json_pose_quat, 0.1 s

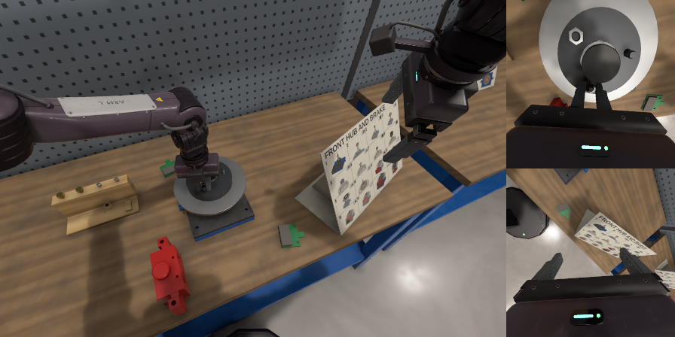R 443 -234 454, 29 0 -96, 94 -19 28, 110. L 542 147 136, 0 0 -100, 8 -100 0, 18. Base. Head 0 50. Camera 133 0 717, 64 0 -77, 0 -100 0
{"right": {"position": [0.443, -0.234, 0.454], "rotation": [0.094, 0.764, 0.629, 0.113], "gripper": 0.110}, "left": {"position": [0.542, 0.147, 0.136], "rotation": [0.000, -0.999, -0.038, 0.000], "gripper": 0.018}, "base": [0.000, 0.000, 0.000], "head": [-0.001, 0.879]}

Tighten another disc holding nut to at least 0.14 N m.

{"right": {"position": [0.444, -0.235, 0.454], "rotation": [0.093, 0.764, 0.629, 0.113]}, "left": {"position": [0.542, 0.146, 0.136], "rotation": [0.000, -0.995, 0.101, 0.001], "gripper": 0.000}}
